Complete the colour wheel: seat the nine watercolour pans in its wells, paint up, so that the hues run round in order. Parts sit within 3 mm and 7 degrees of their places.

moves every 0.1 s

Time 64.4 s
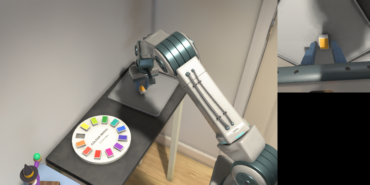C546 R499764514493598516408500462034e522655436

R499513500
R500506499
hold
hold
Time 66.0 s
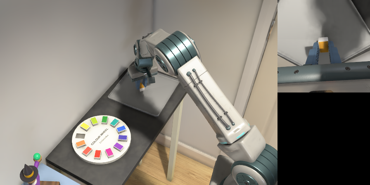C546 R498762513493598516409500459021e523654436

R479486478500486500500
R471489469500483500500
R466493463500482500500
R463496461500482500500
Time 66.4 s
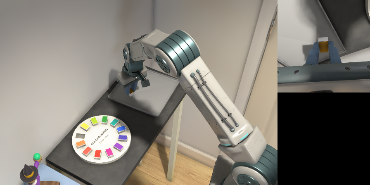C546 R485757499489598514422500437021e522648429

R463498460499481500500
R462499460499481500500
R463500461500482500500e490498481
R462500460500482500500
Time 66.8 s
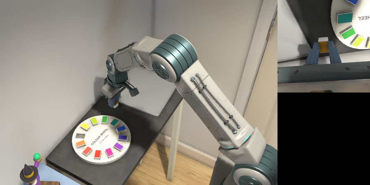C546 R470757482486598510442500418021e519646421

R462500459500482500500
R463500460500481500500
R463502460499481500500
R463504460499482500500
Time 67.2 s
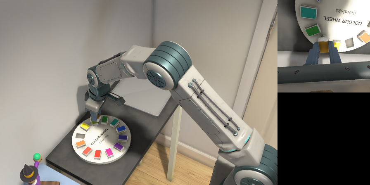C546 R454757465484599505467500406021e515647415

R466506464500482500500
R470506468500482500500
R479505478500486500500
R487504487500491501500
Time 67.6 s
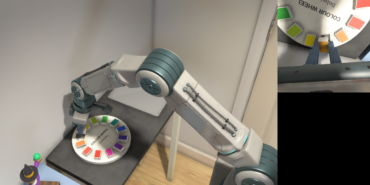C546 R443760453483599502489500401021e511650412

R494501494500495501500
hold
hold
hold
R500506501
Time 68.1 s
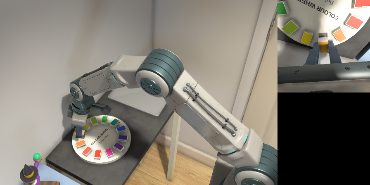C546 R442760452482598502492500400021e511650412

R500511501
R500513501
R501510500
R500508500
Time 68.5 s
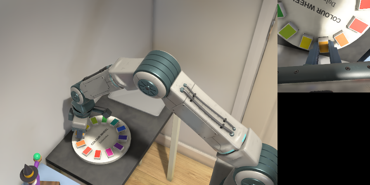C546 R442765452482598502492500400021e509652413

R500507500500500500508
hold
hold
hold
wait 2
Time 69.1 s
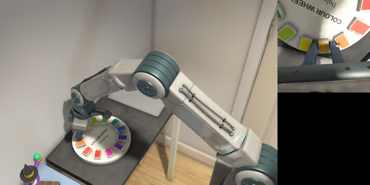C546 R442766452482598502492500400029e509653414

R500485500
R501470499
R506463497
R513466493500500499540
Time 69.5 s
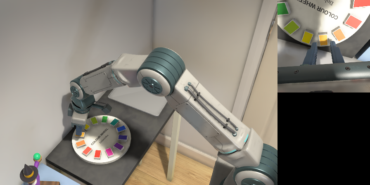C546 R443756452482598502492500400029e512648411

R522470488500500499540
R531473484500500500540
R535477482500500500518
R532481483e526475483
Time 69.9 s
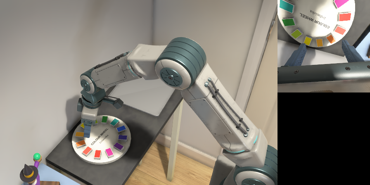C546 R453746447482598502492500400080e524636405

R523487487
R514492492
R507497497
hold
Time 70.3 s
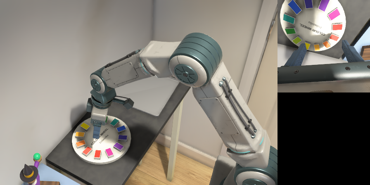C546 R462741442483598502492500400080e529631402

hold
hold
hold
hold
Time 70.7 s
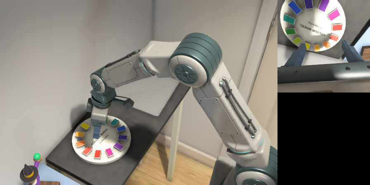C546 R462741442483599502492500400080e529631402

hold
hold
hold
hold
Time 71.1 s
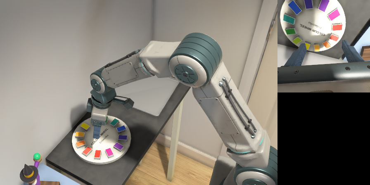C546 R462741442483599502492500400080e529631402

done
